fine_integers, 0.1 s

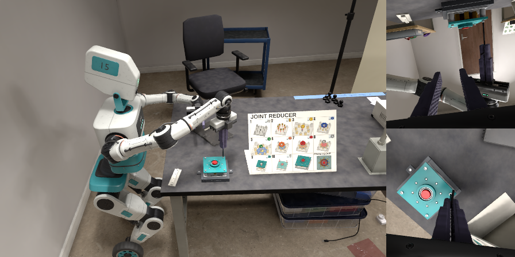R 573 -199 138, 0 0 -100, 81 59 0, 3. L 461 -54 162, 0 -100 0, 100 0 0, 36. Base. Camera 451 -1253 990, -2 82 -57, 100 -2 -6
57295,-19897,13814,-14271,-27987,-4,329,46075,-5412,16224,12105,12149,-12059,3619,0,0,0

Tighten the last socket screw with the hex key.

57196,-19888,13714,-20824,-23522,-4,0,46092,-5434,16212,12106,12147,-12061,3619,-11,-3,-4
